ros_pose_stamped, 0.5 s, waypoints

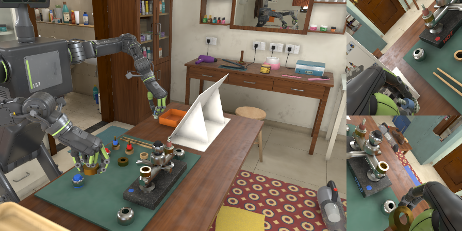R 566 -254 190, 1 1 -100, 86 52 1, 36, tips 15 21 124, 24 73 126, 7 72 125, -10 43 56, -22 42 51. L 450 298 146, -1 0 -100, -97 23 1, 12, tips 15 -33 124, 23 -60 125, 6 -61 125, -10 -43 56, -22 -42 50. Base. Camera 1076 -746 652, -42 82 -40, 88 47 3
right_pose: {position: {x: 0.5657, y: -0.2545, z: 0.1898}, orientation: {x: 0.491, y: 0.871, z: 0.005, w: 0.002}}
right_gripper: {position: 0.0364}
right_thumb: {thumb_x: 0.0148, thumb_y: 0.0209, thumb_z: 0.1242}
right_index: {index_x: 0.0244, index_y: 0.0728, index_z: 0.1256}
right_middle: {middle_x: 0.0066, middle_y: 0.0718, middle_z: 0.1253}
right_ring: {ring_x: -0.0101, ring_y: 0.0428, ring_z: 0.0557}
right_little: {little_x: -0.0219, little_y: 0.0420, little_z: 0.0511}
left_pose: {position: {x: 0.4503, y: 0.2976, z: 0.1465}, orientation: {x: 0.621, y: -0.784, z: -0.002, w: 0.004}}
left_gripper: {position: 0.0122}
left_thumb: {thumb_x: 0.0147, thumb_y: -0.0332, thumb_z: 0.1239}
left_index: {index_x: 0.0234, index_y: -0.0601, index_z: 0.1254}
left_middle: {middle_x: 0.0057, middle_y: -0.0607, middle_z: 0.1251}
left_ring: {ring_x: -0.0104, ring_y: -0.0433, ring_z: 0.0556}
left_little: {little_x: -0.0220, little_y: -0.0418, little_z: 0.0504}
base: {forward: 0.0000, left: 0.0000, turn_left: 0.000}

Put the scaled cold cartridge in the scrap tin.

right_pose: {position: {x: 0.5658, y: -0.2542, z: 0.1901}, orientation: {x: 0.491, y: 0.871, z: 0.005, w: 0.002}}
right_gripper: {position: 0.0211}
right_thumb: {thumb_x: 0.0165, thumb_y: 0.0463, thumb_z: 0.1172}
right_index: {index_x: 0.0225, index_y: 0.0589, index_z: 0.1225}
right_middle: {middle_x: 0.0062, middle_y: 0.0599, middle_z: 0.1214}
right_ring: {ring_x: -0.0106, ring_y: 0.0424, ring_z: 0.0559}
right_little: {little_x: -0.0216, little_y: 0.0420, little_z: 0.0511}
left_pose: {position: {x: 0.4386, y: 0.4149, z: 0.1155}, orientation: {x: 0.677, y: -0.736, z: -0.004, w: 0.003}}
left_gripper: {position: 0.0000}
left_thumb: {thumb_x: 0.0157, thumb_y: -0.0415, thumb_z: 0.1220}
left_index: {index_x: 0.0224, index_y: -0.0540, index_z: 0.1234}
left_middle: {middle_x: 0.0058, middle_y: -0.0556, middle_z: 0.1233}
left_ring: {ring_x: -0.0106, ring_y: -0.0429, ring_z: 0.0557}
left_little: {little_x: -0.0214, little_y: -0.0411, little_z: 0.0509}
